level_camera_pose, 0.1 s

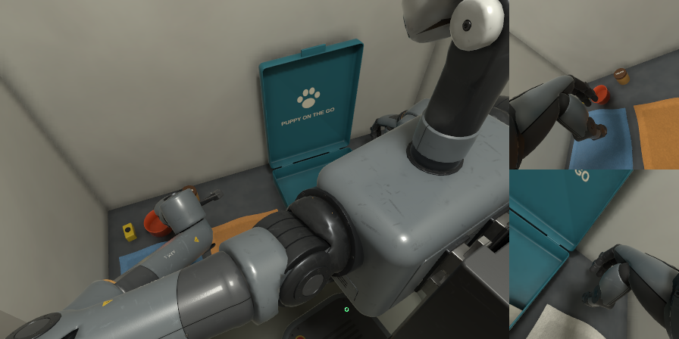R 358 811 775, 0 100 0, -31 0 95, 44, tips 17 17 124, 26 77 125, 6 77 125, -13 40 67. L -258 733 450, -2 100 0, 69 1 -73, 51, tips 17 -13 123, 27 -81 125, 6 -81 124, -13 -40 66. Base. Camera 930, -7 76 64, 100 9 0
R590703444500600500469500595044t500500500i500500500m500500500r500500500 L436683362498600500569501427051t500500500i500500500m500500500r500500500 B500500500

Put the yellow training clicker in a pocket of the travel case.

R589703444500600500469500595044m500499500r500500499 L432684363498600500573501431045t500496500i500502500m500502500
